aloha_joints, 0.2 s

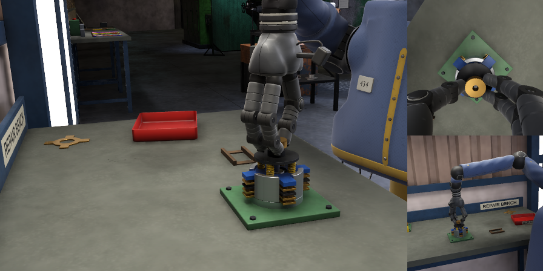R joints 126 -7 -104 80 -79 37 153, 701 273 121, 1 0 -100, 92 40 1, 27, tips 0 -27 176, 15 23 177, -15 23 177. Torso joints 466. Base. Camera 1172 902 347, -45 -85 -27, -88 48 -4
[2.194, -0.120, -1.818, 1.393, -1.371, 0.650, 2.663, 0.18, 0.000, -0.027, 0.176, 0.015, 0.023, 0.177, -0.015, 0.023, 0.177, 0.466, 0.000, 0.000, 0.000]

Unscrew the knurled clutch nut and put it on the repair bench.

[2.218, -0.124, -1.852, 1.402, -1.326, 0.679, 2.471, 0.07, 0.000, -0.010, 0.170, 0.015, 0.015, 0.174, -0.015, 0.014, 0.174, 0.466, 0.000, 0.000, 0.000]
